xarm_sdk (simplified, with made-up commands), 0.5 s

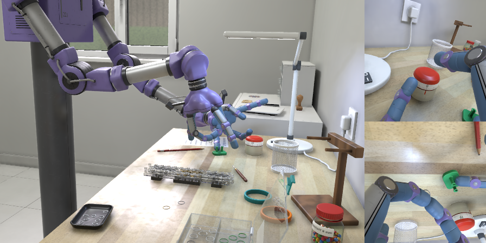R 690 -182 806, 25 8 -96, 65 72 23, 0, tips 0 -3 161, 116 0 177, 0 12 160, -116 0 177. L 794 -19 833, 75 -66 6, -38 -34 86, 45, tips 0 32 179, 146 0 158, 0 -32 179, -144 1 159. Camera 840 -1340 1130, -21 95 -22, 98 22 2
right.set_servo_cartesian([690.3, -181.7, 806.2, 166.6, 7.5, 136.2])
right.set_gripper_position(0)
right.move_thumb(0.0, -2.7, 160.8)
right.move_index(115.9, 0.1, 176.9)
right.move_middle(0.4, 11.7, 160.5)
right.move_ring(-115.8, 0.0, 176.8)
left.set_servo_cartesian([793.5, -19.5, 832.6, 85.7, -30.5, 50.5])
left.set_gripper_position(194)
left.move_thumb(0.0, 32.3, 178.7)
left.move_index(145.8, 0.0, 157.7)
left.move_middle(0.0, -31.9, 178.7)
left.move_ring(-144.2, 0.9, 159.3)

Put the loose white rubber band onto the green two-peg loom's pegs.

right.set_servo_cartesian([731.7, -108.9, 798.1, 174.0, 0.2, 130.6])
right.move_thumb(0.0, 3.4, 155.8)
right.move_index(116.7, 0.1, 176.5)
right.move_middle(0.3, 1.7, 153.0)
right.move_ring(-116.1, 0.0, 176.8)
left.set_servo_cartesian([792.9, -19.4, 830.7, 86.1, -31.0, 50.3])
left.set_gripper_position(195)
left.move_thumb(0.0, 32.4, 178.7)
left.move_index(145.7, 0.0, 157.8)
left.move_middle(0.0, -32.1, 178.4)
left.move_ring(-150.7, -2.5, 153.7)
